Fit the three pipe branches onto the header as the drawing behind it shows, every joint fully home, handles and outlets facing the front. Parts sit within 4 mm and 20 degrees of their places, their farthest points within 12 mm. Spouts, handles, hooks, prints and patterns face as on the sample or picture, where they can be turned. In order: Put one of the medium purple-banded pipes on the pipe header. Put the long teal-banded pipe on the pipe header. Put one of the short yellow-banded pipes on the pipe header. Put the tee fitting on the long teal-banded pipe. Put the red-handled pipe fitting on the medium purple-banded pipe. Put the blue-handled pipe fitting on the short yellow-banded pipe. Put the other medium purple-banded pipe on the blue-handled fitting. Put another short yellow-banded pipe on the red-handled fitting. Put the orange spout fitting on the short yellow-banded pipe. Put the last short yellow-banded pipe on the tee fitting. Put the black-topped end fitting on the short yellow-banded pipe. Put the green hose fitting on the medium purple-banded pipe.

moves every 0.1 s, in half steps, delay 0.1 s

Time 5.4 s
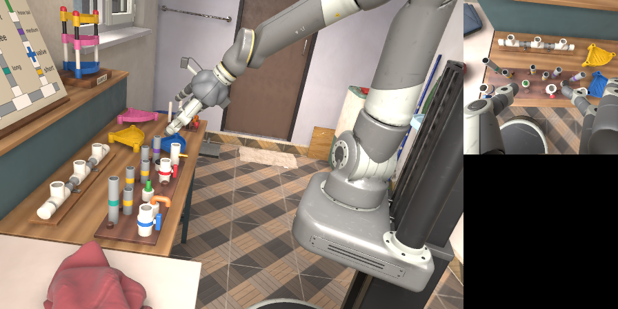C525 R473575464440580506504496600085t500444676i530623658m500552678r470623658e585470412

Ri500502498r500502498
hold
hold
R495506513t500504500i500501498m500496500r500501498
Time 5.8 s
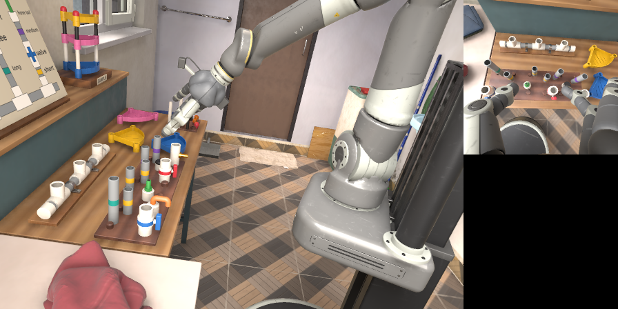C525 R472575463440580506504496600085t500444676i530623658m500552678r470623658e585470412

R490512526499502498500t500512500m500488500
R485522544499504498500t500512500
R479528556500506500500t500512500m500488500
R475530566500508500500t500512500m500495500
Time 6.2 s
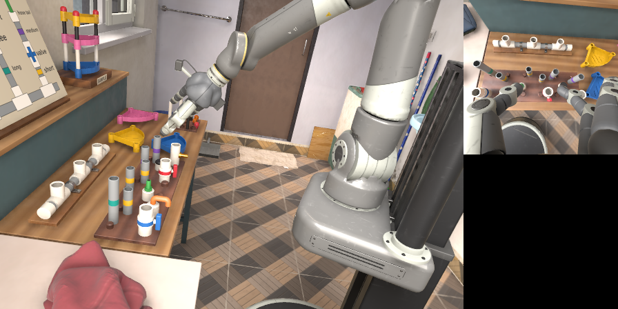C525 R470578469441580506505496600068t500453676i530620661m500544678r470620661e583469422

R474530573499508498500t500505500m500494500
R472534574499508498500t500505500m500495500
R469540578501510497500t500504499i500505496m500492498r500505496
R471542581501512497500t500501500i500505495m500498500r500505495
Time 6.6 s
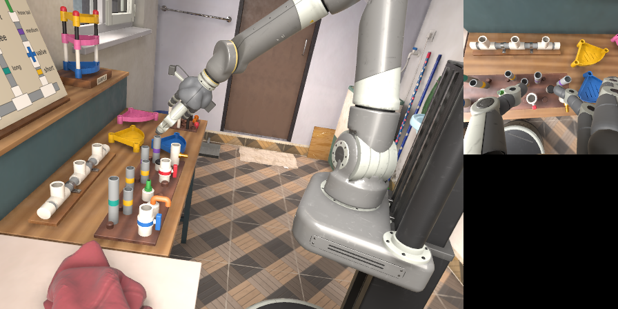C525 R464586487442581509512497599050t500462676i530619662m500535678r470619662e579472448

R471540581502510499500t500504499m500494499
R476538574502508499500t500501500i500505496m500501500r500505496
R480536562502508499500i500503497m500501500r500503497
R485530540
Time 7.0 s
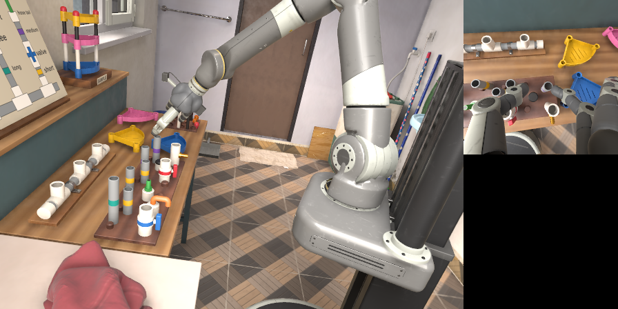C525 R457596504444582513518497598044t500464675i530621661m500531677r470621661e569478463

R493524519i500505496r500505496
R501516506i500505496r500505496
R501506502500502500500
R500500500
